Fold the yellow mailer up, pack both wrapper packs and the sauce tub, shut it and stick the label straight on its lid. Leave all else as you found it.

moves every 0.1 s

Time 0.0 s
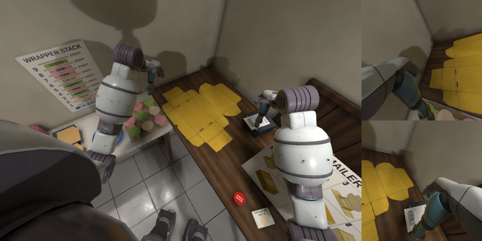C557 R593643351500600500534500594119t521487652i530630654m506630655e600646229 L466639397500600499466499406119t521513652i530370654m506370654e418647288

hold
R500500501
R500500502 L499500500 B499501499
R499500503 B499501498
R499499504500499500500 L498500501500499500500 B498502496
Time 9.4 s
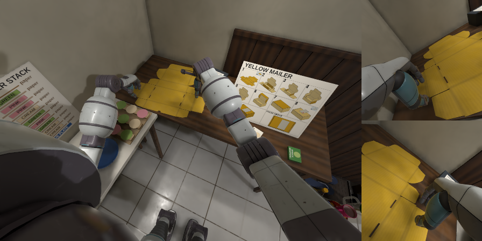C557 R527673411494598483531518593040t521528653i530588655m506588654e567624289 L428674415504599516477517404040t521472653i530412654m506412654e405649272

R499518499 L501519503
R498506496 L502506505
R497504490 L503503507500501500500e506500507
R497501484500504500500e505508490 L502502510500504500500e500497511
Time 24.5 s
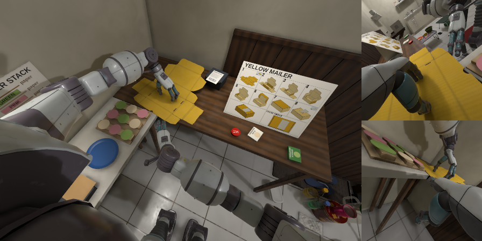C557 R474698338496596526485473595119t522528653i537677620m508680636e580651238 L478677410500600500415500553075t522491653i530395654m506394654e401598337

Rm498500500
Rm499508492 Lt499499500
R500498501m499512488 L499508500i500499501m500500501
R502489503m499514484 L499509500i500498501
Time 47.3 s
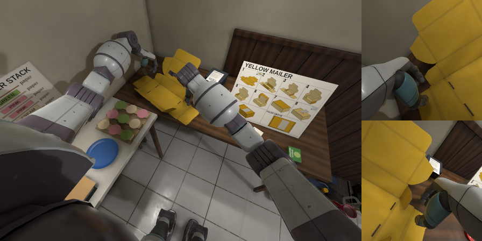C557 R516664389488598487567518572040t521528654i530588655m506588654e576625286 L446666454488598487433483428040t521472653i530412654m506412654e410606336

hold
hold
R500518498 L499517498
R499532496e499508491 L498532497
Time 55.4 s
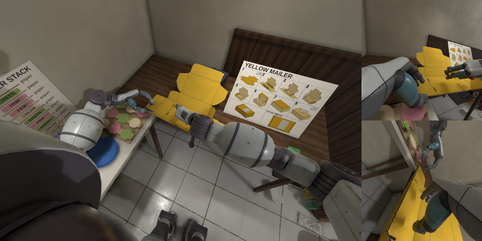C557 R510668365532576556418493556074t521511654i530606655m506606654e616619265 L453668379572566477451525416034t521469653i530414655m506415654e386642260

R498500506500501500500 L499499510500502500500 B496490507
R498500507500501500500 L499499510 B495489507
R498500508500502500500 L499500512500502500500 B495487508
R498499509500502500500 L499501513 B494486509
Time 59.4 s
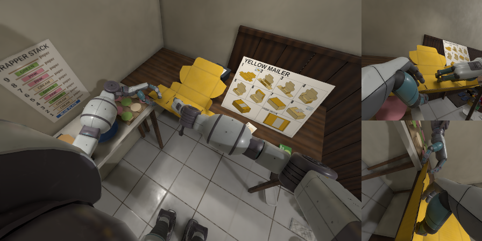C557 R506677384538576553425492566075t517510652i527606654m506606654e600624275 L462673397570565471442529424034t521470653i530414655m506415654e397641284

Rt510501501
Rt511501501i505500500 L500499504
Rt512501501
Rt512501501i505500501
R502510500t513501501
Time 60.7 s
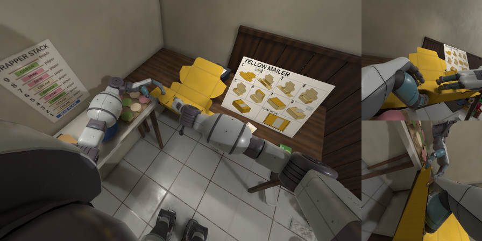C557 R506676384539576553425493566075t520510653i530606654m506606654e600623275 L468670403574558466442529424036t521471653i530414655m506415654e404640294

L524491501497501497500t501498500
Rt515502501i503500501 L525492494
L523495489t503497500
L520501485
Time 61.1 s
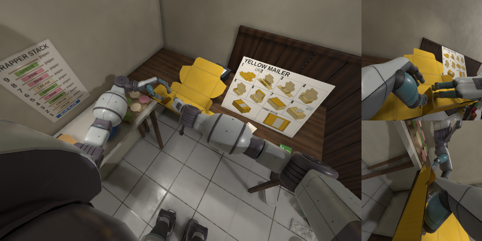C557 R506676384538576553425493565075t520510653i531605655m506606654e600623275 L478667402575555463442529424035t520470653i530414655m506415654e407642293

Rt515502500 L514503487500500499500
Rt511500500i501501500 L507503494
Rt504503500i500498500m500499500 L497502503
Rt502507500i499495500m500497500 L484503511
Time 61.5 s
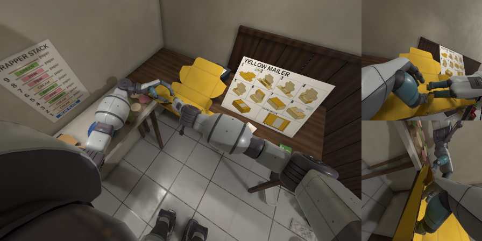C557 R506676384538576553425493565075t520510653i530606655m506605654e600623275 L481667398575555464442530424033t522468653i530414655m506415654e408644290

Rt502508500 L475504517t500501500
Rt503506500i501496500m500499500 L471503520
Rt504505500i502497500 L476503516
Rt504502500i502498500m500501500 L487503509t499501500
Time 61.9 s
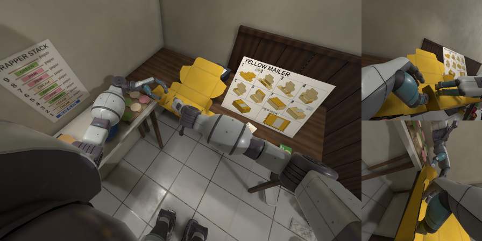C557 R506677383538576553425492565072t517512653i528605655m506603655e600624274 L471668404576554464442530424034t522469653i530414655m506415654e406640296

L496502503
Rt505501501i502499500m500502500
hold
Rt505500501i502499500
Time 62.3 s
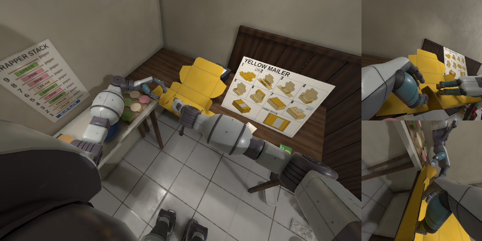C557 R506677383538576552425492566072t517512653i528605654m506605654e600624275 L470668405576555464442530424034t521469653i530414655m506415654e406639297

hold
L500503501
Rt505499500i502500500 L500504500
L500504500
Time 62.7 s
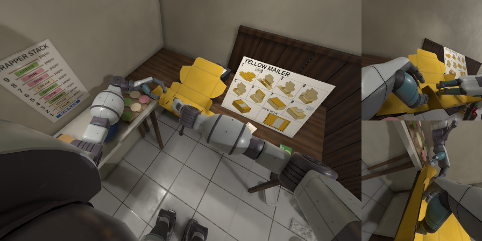C557 R506677383538576552425492566073t517512653i528605654m506605654e600624275 L470669405575555464442530424034t521469653i530414655m506415654e406640297

hold
hold
hold
L494501510493499504500
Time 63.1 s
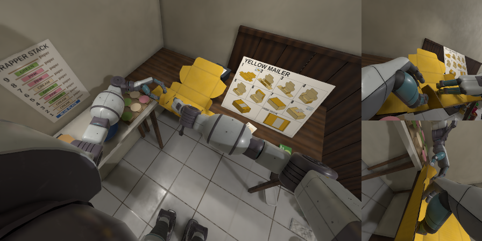C557 R506677384538576552425492566073t517512653i528605654m506605654e600624274 L470669405575555463442529424034t521469653i530414655m506415654e406640296

L488501520485499507500
L487500529481498509500
L491503529480497509500
L496502530481496508500
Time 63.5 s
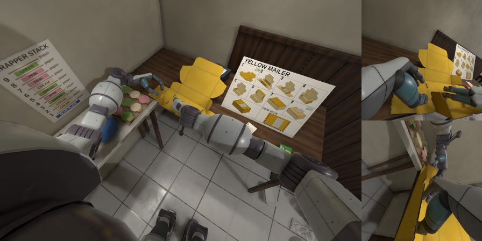C557 R506677383538576552425492566073t517512653i528605654m506605654e600624274 L465669415571551451443501418034t521469653i530414655m506415654e405631308

L500501530481494508500
L506501530482492507500
L511502528483491507500
L516503528484489506500
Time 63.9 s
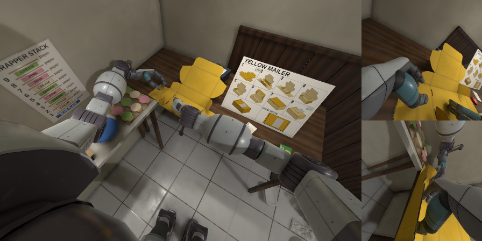C557 R506677384538576553425492566073t517512653i528605654m506605654e600624274 L468669426572544446452475416034t521469653i530414655m506415654e410623322

L520503529485487505500
L524504530485485504500
L529504529486486504500
L533505524490489503500
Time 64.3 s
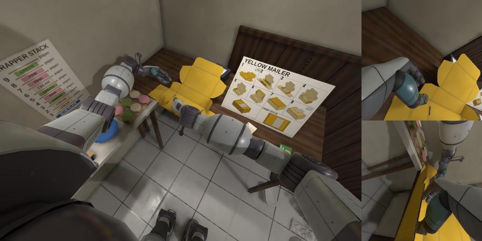C557 R506677384538576553425492566073t517512653i528605654m506605654e600624274 L478670437579537452470455416034t521469653i530414655m506415654e419618330

L537507515495494502500
L534507500
L527503489501500500500e498516485
L511501481505504499500e489517482
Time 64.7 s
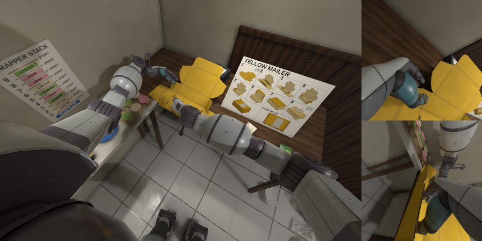C557 R506677383538576552425492566073t517512653i528606654m506605654e600624274 L490671436580538453473454416034t521469653i530414655m506415654e424619330

L497499479508509497500
L487501480509511494500
L483507479508510491500
L482505478509509490500
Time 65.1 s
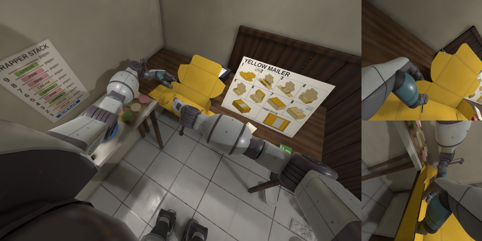C557 R506677383538576552425492566073t517512653i528605654m506605654e600624274 L486672427577537447458467416035t521469653i530413655m506415654e420624325

L484498477511509491500
L489491476513509491500
L496489474513509490500i499503499
L504491475513509490500
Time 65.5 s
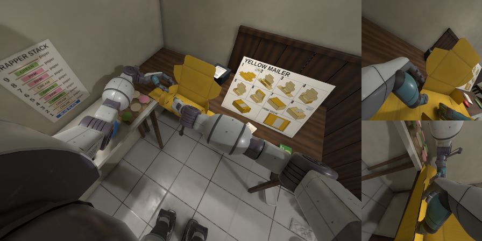C557 R506677383538576552425492566073t517512653i528605654m506605654e600624274 L482668417575538446445489417035t521470653i529413655m506415654e416629317

L510494476511508491500
L516499479507506494500i500503499
L518501483
L513501491i501501500
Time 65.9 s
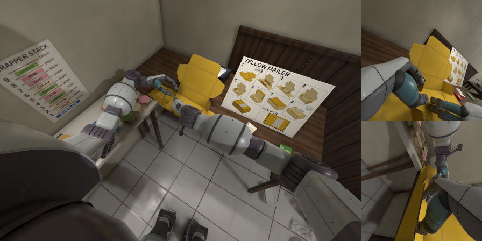C557 R506677384538576552425492566073t517512653i528605654m506605654e600624274 L488667409574538444439500420033t521470653i529416654m506415654e417635311

L504501499i501500500
L492503511498499501500i501499501
L484504520496498502500i500498501
L479504527495497503500i500498501
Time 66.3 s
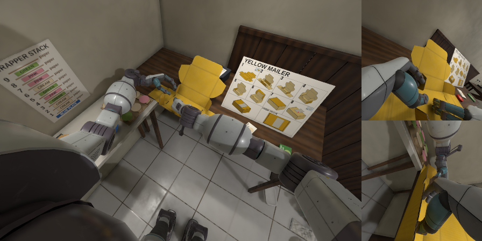C557 R506677384538576552425492566073t517512653i528605654m506605654e600624275 L484668414574537444441497419034t521470653i530415655m506415654e417633313

L480505526495497503500
L487504517
L495502507
hold
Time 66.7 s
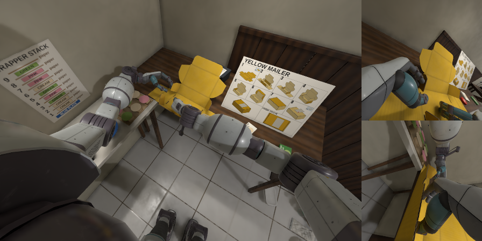C557 R506677383538576552425492566073t517512653i528605654m506605654e600624274 L480668419575537444443493418034t521470653i530415655m506415654e418628320

hold
hold
R505486503t505504501i502496501m500496500e508490506 L490480501t500502500i500498500m500498500
R507464504499500501500t505515500i502489500m500492499e514481511 L481461501501501501500t500505500i500495500m500494500
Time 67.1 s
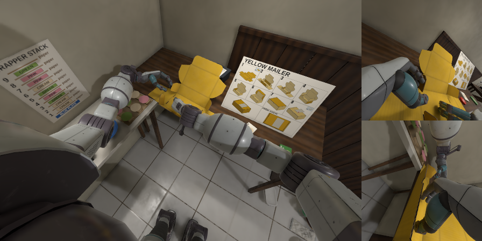C557 R507674383538577552425493566069t520514653i529603655m506603654e600623274 L477664419574537444443492418036t521471653i530413655m506414654e416628318

R510451503497500507500t504528497i501481499m500488499 L479455497505505501500t500508500i500492500m500491500
R509459496494500513500t503537492i500475496m500485497 L487468490509510500500t500510500i500490500m500490500
R500501499500500499500t500494501i500501501m500501501 L501500499500500500500t500511500i500489500m500489500
Rt499485503i500506501m500502501 L506509506t500512500i500489500m500489500
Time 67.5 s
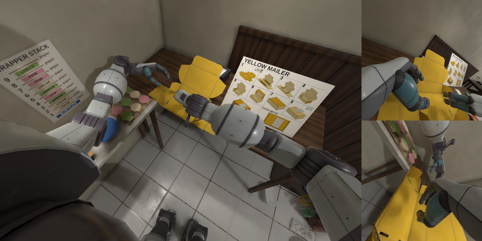C557 R508665385535579551425491565035t522535651i530588654m506593654e607617277 L474655420572541444440496420061t521482653i530401655m506401654e410626319

Rt498485504i500506502m500500502 Lt500509500i500491500m500492500
Rt499501500i500496500
Rt500505500m500495500
R500503497500500501500i500496500m500495500
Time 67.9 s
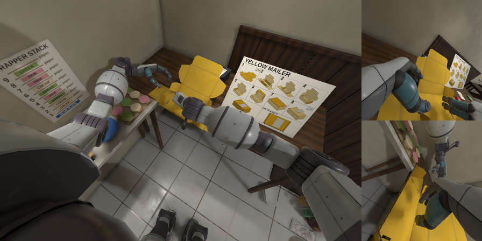C557 R508665384536578552425491566039t522529653i530587654m506590655e604618277 L474656419573540444441495420074t521489653i530394655m506395654e411626318

Rt500505499i500497499m500498499
Rt500499500i500501500m500499500
R500504500500500499500t500499500i500500501m500498500 L499504500498499500500
R500506498500500498500t501508498i500494499m500496499 L500505498496498500500
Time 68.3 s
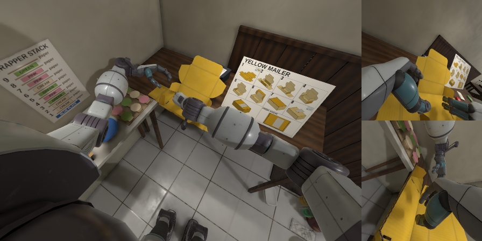C557 R508666384536577552425491565036t522530653i530586655m506587654e604619276 L474656419573539444442493419074t521489653i530394655m506395654e411626318

R500507497500500498500t500498500i500499500m500500501 L500506497497498500500
R500507497t500498501m500500501 L501505497
R503496497498500504500m500500501e508496499 L498497495503503500500
R507481495495500511500e519489497 L496486491507508500500
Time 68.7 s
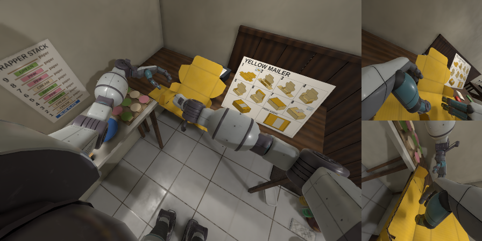C557 R509666382534579551425491566035t522530653i530585654m506586655e605619275 L474656417572539443440494420074t521489653i530394655m506395654e411627316

R512472495493501516500e526485493 L496482490511512501500
R513478493492501519500 L500486491513514501500
R513486493491501520500 L502493492514516501500
R513489494491501520500 L503496494514516501500
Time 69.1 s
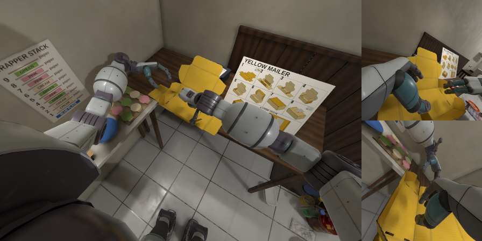C557 R512658380513590541430479568035t522530653i530586655m506586655e614615272 L473651414560551439426507433074t521489653i530394655m506395654e410624320

R513489494492502519500 L503496495515515501500
R514491493492502519500 L504496495515515501500
R515493491492502519500 L504495494515515502500
R516493490492503519500 L505495494515515502500
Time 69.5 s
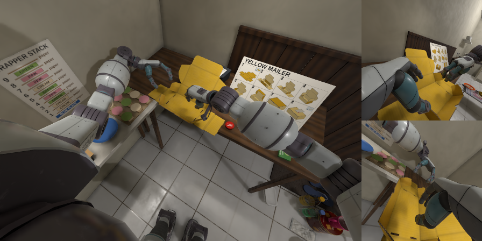C557 R517654376490595531438470573035t522530653i530586655m506586655e623612265 L474650411547565440414518452074t521489653i530394655m506395654e412621324

R518494487492505519500 L505496494515515502500
R521496484492507518500 L506497494515514502500
R522498477494512512500 L506497494515513502500
R520501468496516505500 L507498493516513503500
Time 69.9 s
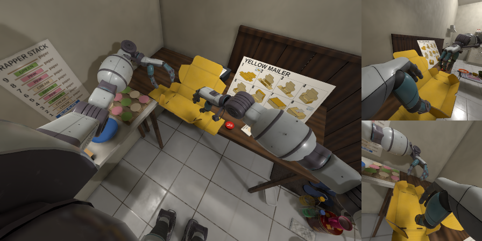C557 R524653368474594524455466583035t522530653i530586655m506586655e630613253 L476650409534578448406524474074t521489653i530394655m506395654e412619326

R514502461497519500500e497528456 L507498492517512503500
R510502461497520497500e491528460 L507497492518511502500
R506503461497521496500e486529465 L507499492518510501500
R503504460497521495500 L508500492518509500500
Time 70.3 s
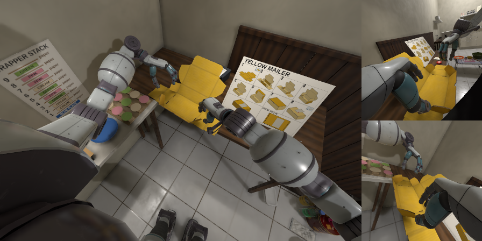C557 R529653353483595526479471593035t522530653i530586655m506586655e627624236 L478649407525590465403525495074t521489653i530394655m506395654e411620324

R501505458497521495500 L508501491518508499500
R499505455498520495500 L508500491519508499500
R495511452498520495500 L507500491519508498500
R490519450498520495500e467530466 L507502491519508498500
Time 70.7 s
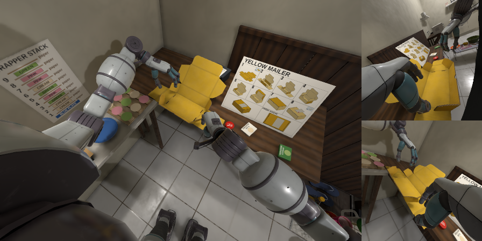C557 R529657334495597526504475597035t522530653i530586655m506586655e618635223 L481650404524596487404525513074t521489653i530394655m506395654e407624319

R485528451499518496500e465528465 L507502491519508498500
R484533454500516496500e465525463 L507502492519508498500
R484539456500513496500e469521462 L507504491519507498500
R484542459500510496500e474515464 L507503490519507497500
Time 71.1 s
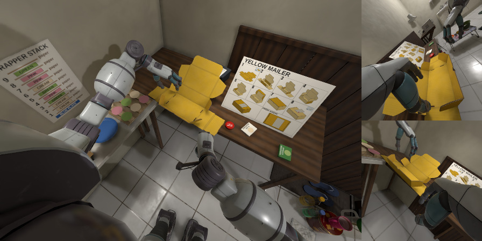C557 R523670316504597525523474594035t522530653i530586655m506586655e606645207 L484651402526596511407522529074t521489653i530394655m506395654e403628312

R486546464500506497500e482509467 L508503490519507497500
R488549469e489504470 L508504490519508497500
R492538479e495501480 L509507490519507497500
R496518491 L510506490520507497500
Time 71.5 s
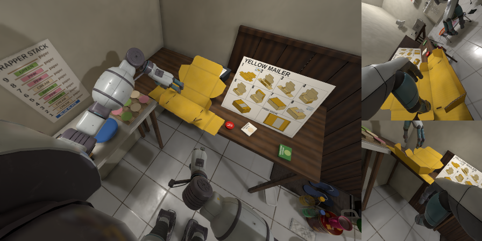C557 R519686306506596526526474593035t522530653i530586655m506586655e601647196 L488652399532589533411516544074t521489653i530394655m506395654e399632303

L512509487520507496500
L514512486519507496500
L515521485514505497500
L516530485508503499500
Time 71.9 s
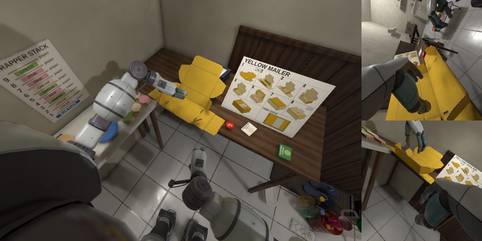C557 R519687306506597525526474593035t522530653i530586655m506586655e601647196 L494658394539578549416508554074t521489653i530394655m506395654e398638293

L514540486
L511543490
L506539494
L503532497
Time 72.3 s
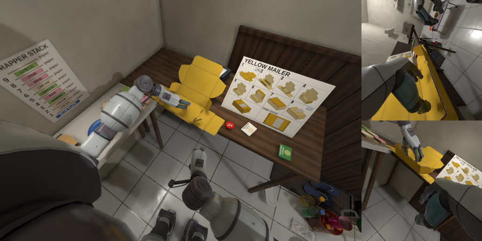C557 R519687306506597525526474593035t522530653i530586655m506586655e601647195 L498674390539577550416508554074t521489653i530394655m506395654e401642286

L500524499
L500520499
L500514499500500500500
Lt504501501
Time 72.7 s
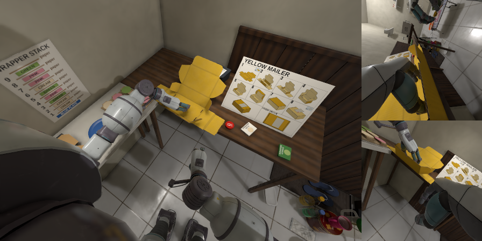C557 R519687307506597525526474593035t522530653i530586655m506586655e601647197 L498678391540576551416508554074t516489653i528394655m506395654e402643286

Lt506501501
Lt508501501i503500500
Lt509501500
Lt510501500i504500500
L501511502t511501500
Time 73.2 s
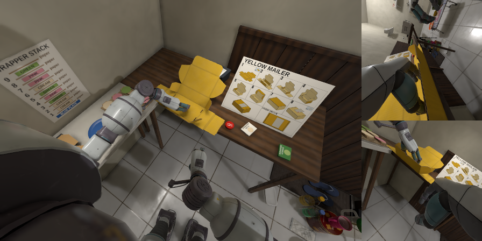C557 R519687306506597525526474593035t522530653i530586655m506586655e601647196 L498678391540576551416507554075t516490652i527394654m506395654e402643285

R501499504 Lt512500501
R501499505 Lt513500501i505500500
Lt514500501
Li505501501
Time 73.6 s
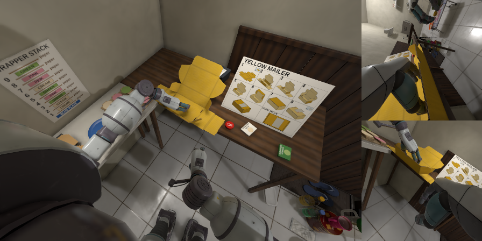C557 R519687307506597525526474593035t522530653i530586655m506586655e601648197 L498678391540576551416507554075t518490653i529394654m506395654e402643285

Lt514500501
Lt515500501
Ri500504500m500504500
Ri500516501m500513500 Lt516500501i504501501
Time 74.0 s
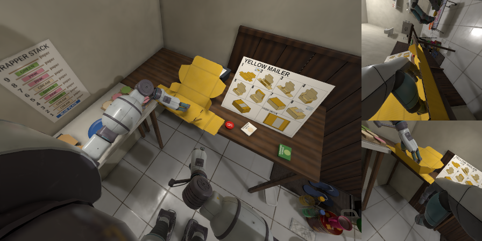C557 R519687307506597525526474593036t522530653i530586655m506587655e601648197 L498678391540576551416507554075t519490653i530394655m506395654e402643285

Ri500519501m500519503
Ri500519501m501519503 Lt516500501
Ri502519499m501520502
Ri503519498m501520500 Lt517501500
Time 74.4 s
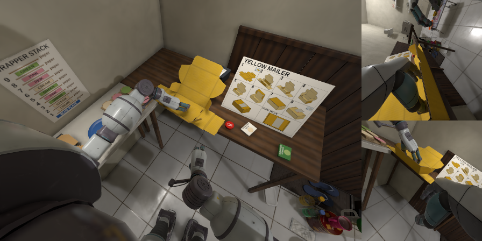C557 R519687307506597525526474593060t522530653i530611656m506610658e601647197 L498678391540576551417507555074t519490653i530394655m506395654e402643286

Ri503519497m500520499
Ri502519495m500520497 Lt509500500i502500500
Ri502519494m500520496 Lt504495500i500502499m500501500
Ri502518493m500520495 Lt503493500i500504500m500502500
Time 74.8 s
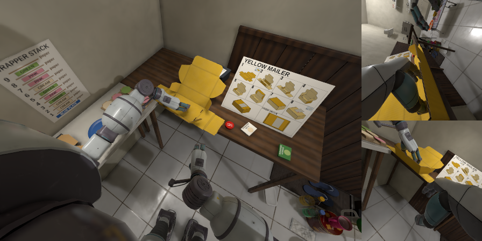C557 R519687307506597525526474593086t522530653i534636650m507637656e601648197 L498678391540576551417507555074t518489653i529394655m506395654e402643285

Ri501515493m500520493 Lt503495500i501504500m500501500
Ri501509495m500519492 Lt505497500i502504500
Ri501507495m500519490 Li502503500m500499500
Ri501507495m500518489 Lt505498501
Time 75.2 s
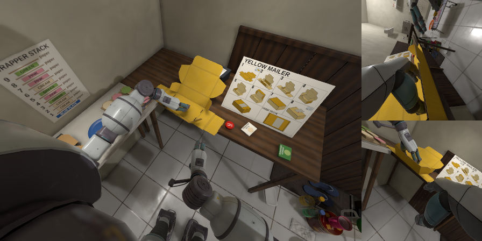C557 R519686307506597525526474593105t522530654i535650644m506662646e601647197 L498678391540576551416507554074t516489652i528394654m506396654e402643285

Ri500507495m500517488 Lt505499501i502502501
Ri500507495m500513490
R500502501i500507495m500509493
R500503500i501507495m500506496
